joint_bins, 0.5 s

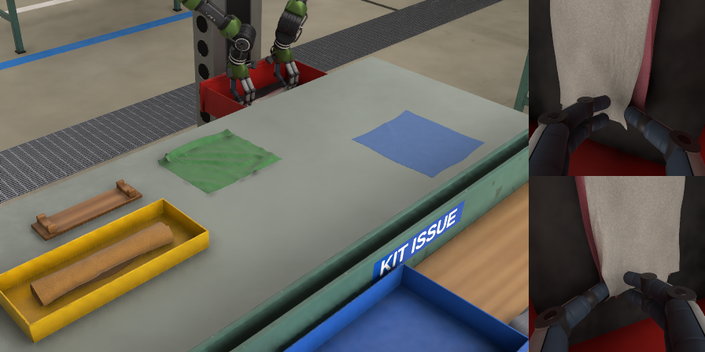R joints -50 -29 79 18 -66 40, 137 -156 695, 30 -1 -95, 95 -1 30, 17, tips 0 -17 145, 12 16 146, -12 17 146. L joints -69 -19 74 23 -65 57, 141 62 694, 31 0 -95, -95 1 -31, 16, tips 0 18 145, 12 -16 146, -12 -16 146. Torso joints 782. Base. Camera 1651 -1557 1724, -59 59 -54, 70 72 2

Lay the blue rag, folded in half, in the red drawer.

135 123 142 127 116 124 60 128 129 128 128 127 128 128 127 128 133 122 144 128 116 127 61 128 127 128 128 129 128 128 128 128 128 128 128 128
